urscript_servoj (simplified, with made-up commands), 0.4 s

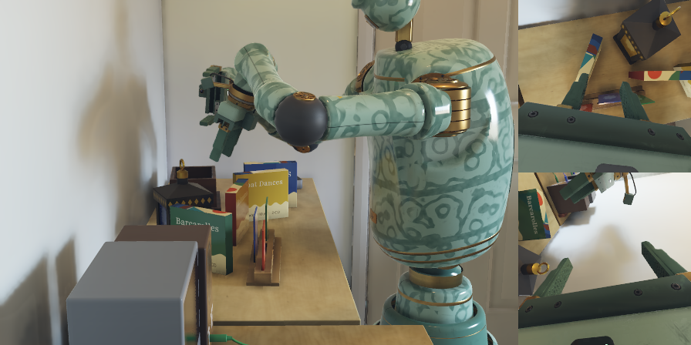R joints 48 42 -13 107 -88 69 24, 541 -162 1110, 31 95 -7, -8 10 99, 110. L joints 99 27 -74 111 -142 112 17, 511 46 1016, 35 -18 -92, -47 -88 -1, 51. Torso joints 256. Base. Camera 554 1550 1310, -8 -97 -22, -100 8 0
right: servoj([0.8348, 0.7333, -0.2296, 1.8730, -1.5274, 1.2105, 0.4211])
right: rq_move(0)
left: servoj([1.7335, 0.4680, -1.2912, 1.9364, -2.4787, 1.9510, 0.2956])
left: rq_move(138)
set_torso([0.256])
set_base([0.000, 0.000, 0.0000])

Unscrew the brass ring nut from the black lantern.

right: servoj([1.2307, 0.6753, -0.7001, 1.8025, -1.7910, 1.4364, 0.9466])
left: servoj([1.7291, 0.4687, -1.2915, 1.9363, -2.4796, 1.9478, 0.2960])
set_torso([0.257])
set_base([0.000, 0.000, 0.0001])
